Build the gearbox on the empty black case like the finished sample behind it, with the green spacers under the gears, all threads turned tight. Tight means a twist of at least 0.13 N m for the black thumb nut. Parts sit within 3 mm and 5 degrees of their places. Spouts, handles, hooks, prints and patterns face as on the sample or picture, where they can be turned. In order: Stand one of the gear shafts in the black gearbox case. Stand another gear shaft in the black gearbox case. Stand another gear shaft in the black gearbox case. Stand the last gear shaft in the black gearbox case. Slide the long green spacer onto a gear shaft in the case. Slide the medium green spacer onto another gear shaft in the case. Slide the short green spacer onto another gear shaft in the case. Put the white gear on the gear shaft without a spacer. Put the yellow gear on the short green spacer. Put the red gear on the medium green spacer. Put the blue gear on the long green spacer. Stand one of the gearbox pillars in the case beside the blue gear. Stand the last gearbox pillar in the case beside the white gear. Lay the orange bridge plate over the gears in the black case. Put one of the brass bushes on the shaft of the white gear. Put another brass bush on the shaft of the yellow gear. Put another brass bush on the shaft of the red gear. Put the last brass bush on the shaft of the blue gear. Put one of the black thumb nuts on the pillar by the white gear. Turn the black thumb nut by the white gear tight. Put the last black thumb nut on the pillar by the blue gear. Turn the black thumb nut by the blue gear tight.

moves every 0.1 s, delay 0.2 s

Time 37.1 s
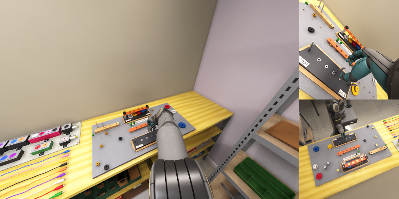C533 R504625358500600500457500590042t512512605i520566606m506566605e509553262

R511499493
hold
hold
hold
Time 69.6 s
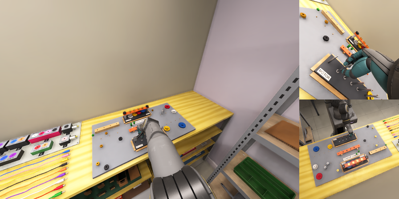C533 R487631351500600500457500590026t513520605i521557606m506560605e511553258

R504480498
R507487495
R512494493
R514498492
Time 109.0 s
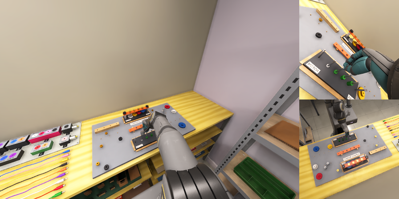C533 R495626355500600500457500590000t513537603i520545605m505544604e515553259

hold
hold
Rt500503499
Rt500501500i499499500m500499500
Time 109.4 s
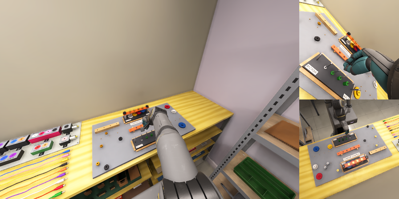C533 R495621355500600500457500590000t513537603i520545605m505544605e514553257

R501499501t499500500m500501500
R502495503t500494501i500504501m500505501
R505491506500501500500t500484501i502513501m500515501
R510493513500503500500t500478501i501518501m500520501
R516499520500504501500t500481500i500517500
R525507531500506500500
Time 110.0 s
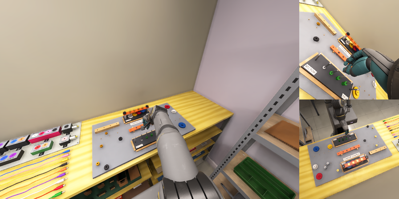C533 R496619356500600500458500591019t513525605i521555606m505556606e514553258

R533511540500507500500
R539513547500509500500
R542513550501509500500
R542514551501510500500
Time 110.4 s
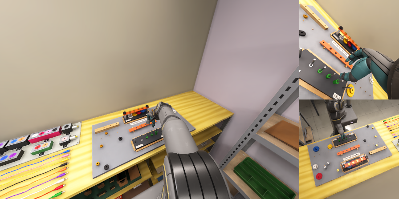C533 R508623370500600499467501594040t513514604i520566606m505565606e518551270

R542514551501510500500
R542514551500510500500
R542514551500510500500
R542514551501509499500
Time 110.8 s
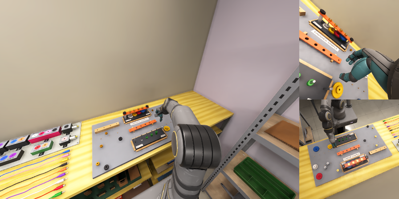C533 R521627385499600499476500597040t513513604i520566606m505565606e526553287

R542514551501509499500
R542514551501510499500
R542514551500510500500
R541514551501510500500
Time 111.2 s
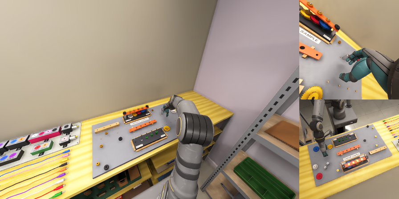C533 R536632402500600499487501599040t513513604i520566606m505565606e533560303

R541513550501509500500
R536511545501509499500
R531510538501507499500
R522509528501506499500
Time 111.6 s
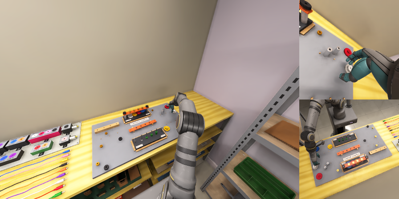C533 R550636419499600499498501600040t513513604i520566606m505565606e537573318

R515508519
R507505511501502500500
hold
hold
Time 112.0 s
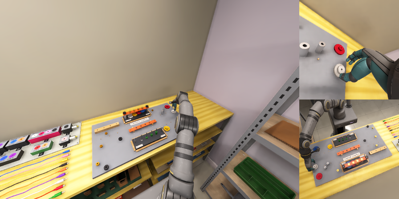C533 R557640427500600500504500600040t513513604i520566606m505565606e539583325

R500499500
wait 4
R500499499
hold
hold
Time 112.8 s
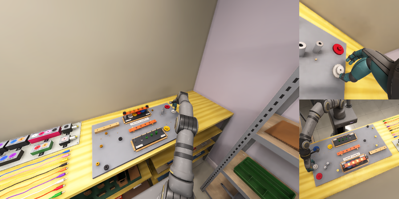C533 R557640427500600500504500600040t513513604i520566606m505565606e539584325

hold
R499508499
R499515499
R499520499
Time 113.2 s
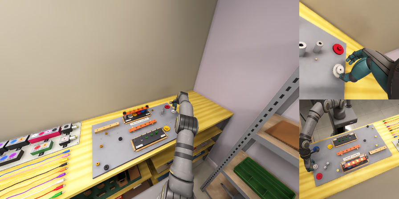C533 R557640427500600500504500600040t513513604i520566606m505565606e539583325

R500519499
R500514499
hold
R499502500
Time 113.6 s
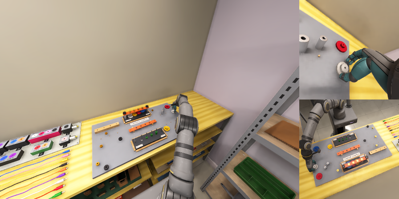C533 R557646426500600500504500600040t513513604i520566606m505565606e540584326

hold
hold
Rt500505500i500494499m500494499
hold
Ri500495500m500494500
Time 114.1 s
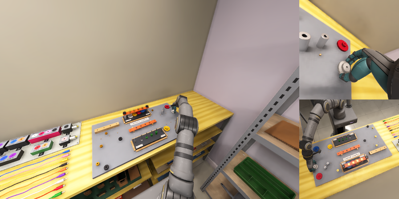C533 R557647426500600500504500600038t513514604i520565606m505564606e540584326

Rt500504500i500496500m500495500
Rt500504500i500496500m500495500
Ri500495500m500495500
Rt500504500i500496500m500495500
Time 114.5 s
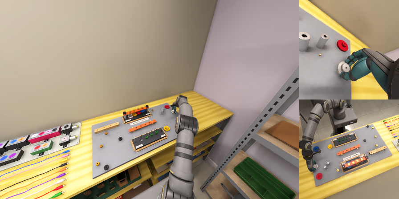C533 R557647426500600500504500600026t513519604i520558605m505557605e540584326

Rt500504500i500496500m500495500
Rt500499500i500495500m500499500
hold
Rt500505499i499500500m500498499
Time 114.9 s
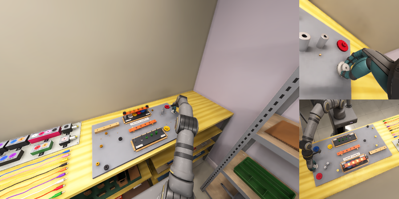C533 R557647426500600500504500600021t513520605i520554605m505553606e540584326

Rt501511498i499500499m500496498
Rt501510498m500496499
Ri500497499
R500496500
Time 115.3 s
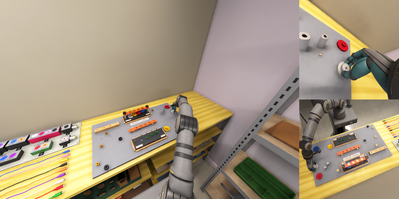C533 R557647426500600500504500600020t513522604i520554605m505553605e540584326

R499489499m500495498
R495485495500499500500t500507499
R490485489500498500500
R481486480500496500500
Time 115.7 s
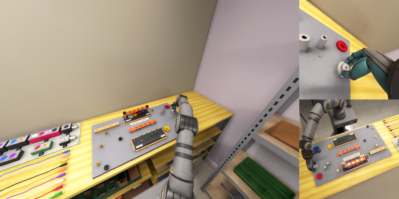C533 R556644426500600500504500600019t513522604i520554605m505553605e539583325

R473486470500495500500t500508498i499497499
R465485461499493500500t500509498
R460484455499492500500
R457484453499491500500t500510498i499496499m500494498
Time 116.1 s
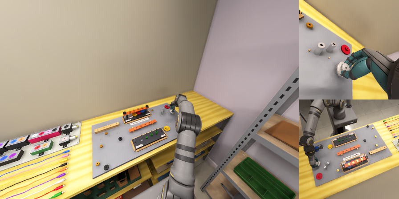C533 R548640417500600500498500600019t513522605i520554605m506553605e537572317

R456483452500491500500
R456483452499491500500
R456483452499491500500
R457483452499491500500
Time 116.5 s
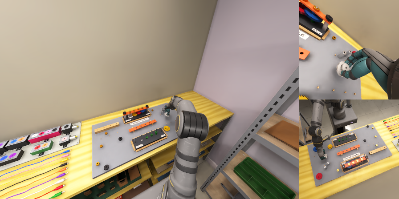C533 R531633399500600500487500599019t513522605i520554605m506553605e531559302

R457483452499491501500
R457483452499491501500
R456484452499491501500
R456486452499491500500
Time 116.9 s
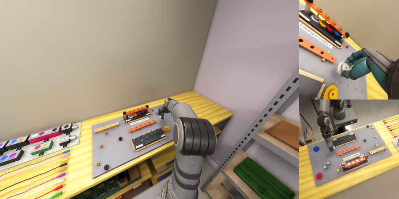C533 R518628385500600500478500597019t513522605i520554605m506553605e525553287

R455489452499491500500
R455493452499491500500
R456496452500491501500e484503455
R459499455500492501500
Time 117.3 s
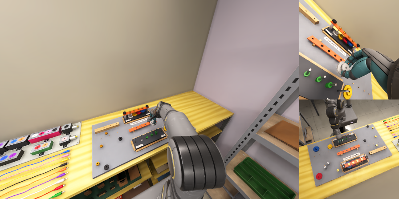C533 R502624368500600500467500595019t513522605i520554605m506553605e518551271

R465500461499493500500
R473502471499495500500
R481505480499496500500
R489506489
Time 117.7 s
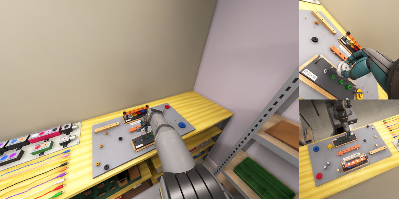C533 R490624354500600500459500591019t513522605i520554605m506553605e514553258

hold
hold
hold
hold
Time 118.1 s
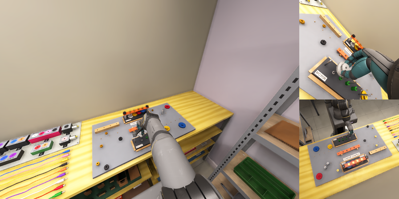C533 R487626351500600500458500591019t513522605i520554605m506553605e514553256

hold
hold
R500500502
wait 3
R501502502
R501504504
R501506504
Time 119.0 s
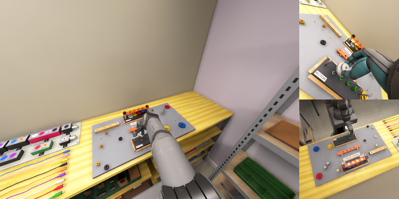C533 R487626351500600500458500591019t513522605i520554605m506553605e514553257

R501506503
R501506501
R500505501
R500505500
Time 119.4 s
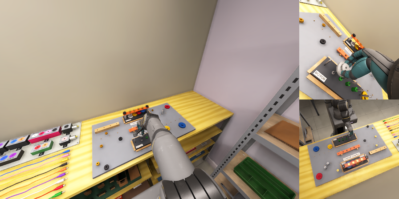C533 R487627352500600500458500591019t513522605i520554605m506553605e515553258

hold
Ri500497500m499494498
hold
hold
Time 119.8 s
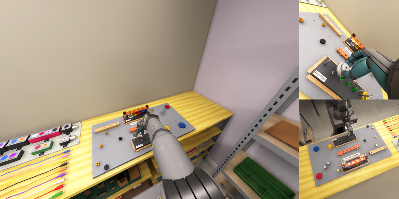C533 R487628352500600500458500591019t513522605i520553605m506553605e515553258

R500497501
R500489501
R500477501
R501469500
